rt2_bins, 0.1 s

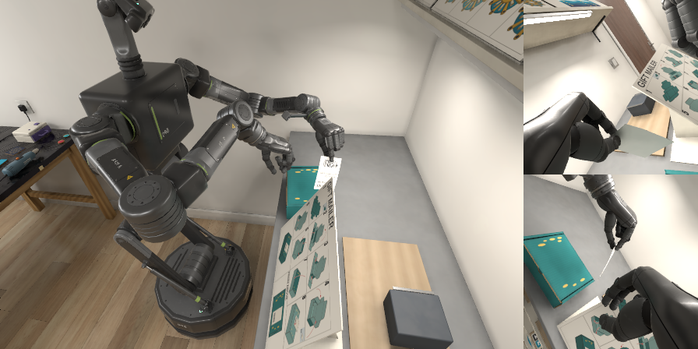R 439 -46 1092, 9 -8 -99, 82 57 3, 12, tips 15 33 124, 23 60 125, 6 60 125, -10 40 66, -22 39 60. L 586 85 1063, 32 -45 -83, -55 63 -55, 0, tips 15 -40 124, 17 -51 125, 6 -44 67, -10 -41 59, -22 -40 54. Base. Camera 589 -672 1606, -24 73 -64, 96 27 -4

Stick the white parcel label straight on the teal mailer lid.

0 128 128 128 128 128 128 223 128 128 128 128 128 128 128 128 128 128 128 128 128 128 128 124 131 129 133 129 142 255 129 127 127 129 129 127 128 128 127 128 128 128 128 128 128 128 128 128
